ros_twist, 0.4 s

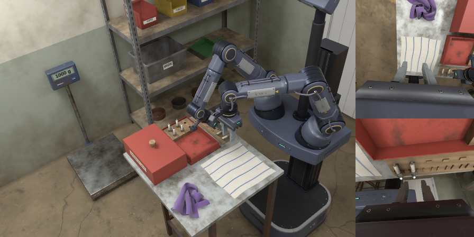R 346 -240 76, -61 -1 -79, 0 -100 1, 30. L 514 38 309, 0 0 -100, 0 -100 0, 36. Base. Camera 1198 813 1301, -38 -66 -65, -82 57 -9

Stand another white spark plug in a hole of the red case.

right_twist: {linear: {x: -0.007, y: 0.006, z: -0.036}, angular: {x: 0.01, y: 0.22, z: 0.00}}
right_gripper: {position: 0.030}
left_twist: {linear: {x: -0.001, y: -0.001, z: 0.000}, angular: {x: 0.00, y: 0.00, z: 0.00}}
left_gripper: {position: 0.036}
cmd_vel: {linear: {x: 0.000, y: 0.000}, angular: {z: 0.000}}
